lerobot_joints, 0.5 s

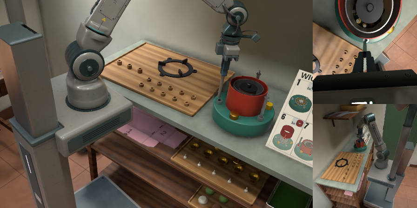R joints 19 27 -23 99 12 57 -6, 462 -307 213, 0 0 -100, -66 -75 0, 7. Torso joints 586. Base. Camera -450 -823 786, 59 55 -59, 71 -71 4
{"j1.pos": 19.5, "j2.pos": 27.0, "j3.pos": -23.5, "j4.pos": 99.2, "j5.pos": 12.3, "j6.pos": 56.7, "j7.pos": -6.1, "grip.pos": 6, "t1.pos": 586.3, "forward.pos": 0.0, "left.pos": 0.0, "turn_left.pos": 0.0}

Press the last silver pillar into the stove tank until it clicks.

{"j1.pos": 20.1, "j2.pos": 27.6, "j3.pos": -23.4, "j4.pos": 98.9, "j5.pos": 12.5, "j6.pos": 56.1, "j7.pos": -6.7, "grip.pos": 0, "t1.pos": 586.3, "forward.pos": 0.0, "left.pos": 0.0, "turn_left.pos": 0.0}
